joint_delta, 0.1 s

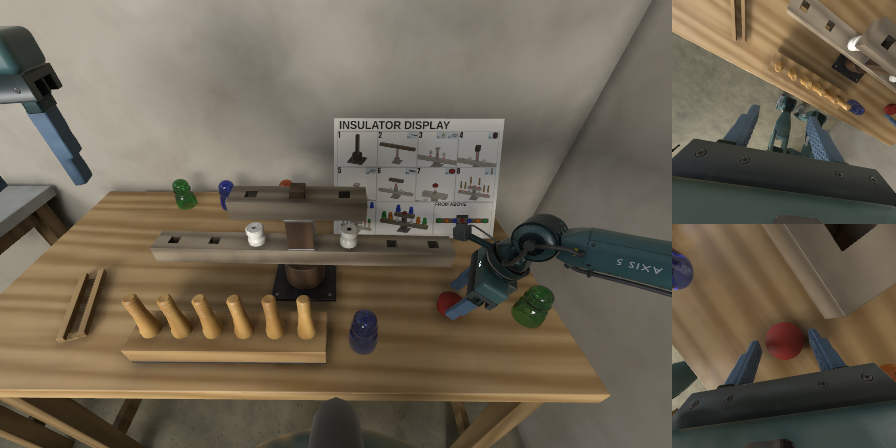R joints 77 60 -98 100 -91 54 -27, 470 -241 36, 14 32 -94, 91 -41 0, 66. L joints 127 63 -93 107 117 -113 64, 368 301 380, 0 -1 -100, 25 -97 1, 66. Torso joints 354. Base. Head 0 40. Camera 114 0 531, 76 0 -64, 0 -100 0

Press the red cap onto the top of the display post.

R481493495490485477498500 B500500500 E501501
